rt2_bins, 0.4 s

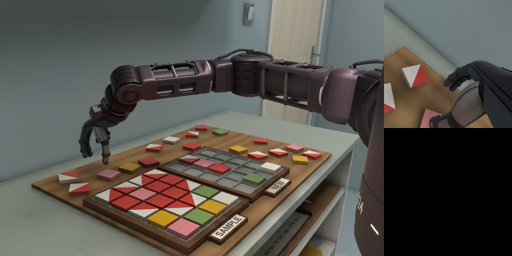R 614 -326 63, 0 0 -100, 89 -46 0, 51, tips 12 7 105, 20 71 106, 6 71 106, -8 33 55, -18 33 50. Base. Camera 260 401 360, 17 -95 -27, -98 -19 4

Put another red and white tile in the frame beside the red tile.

0 157 146 120 127 128 68 93 128 128 128 128 128 128 128 128 128 128 128 128 128 128 128 128 128 128
